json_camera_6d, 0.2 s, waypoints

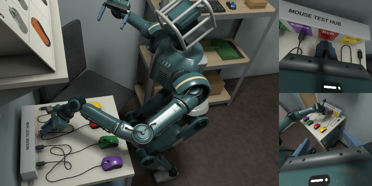R -140 -342 1302, -38 91 -14, -92 -36 13, 110. L -420 161 1192, -77 56 31, -27 -72 65, 15. Base. Camera 1051, 10 -69 -72
{"right": {"position": [-0.140, -0.342, 1.302], "rotation": [-0.068, -0.183, -0.981, -0.922, -0.364, 0.132], "gripper": 0.110}, "left": {"position": [-0.420, 0.161, 1.192], "rotation": [-0.584, -0.412, -0.699, -0.266, -0.716, 0.645], "gripper": 0.015}, "base": [0.000, 0.000, 0.000]}

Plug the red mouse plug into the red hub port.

{"right": {"position": [-0.139, -0.342, 1.302], "rotation": [-0.068, -0.183, -0.981, -0.922, -0.364, 0.132], "gripper": 0.110}, "left": {"position": [-0.421, 0.161, 1.192], "rotation": [-0.583, -0.413, -0.699, -0.267, -0.716, 0.645], "gripper": 0.000}, "base": [0.000, 0.000, 0.000]}
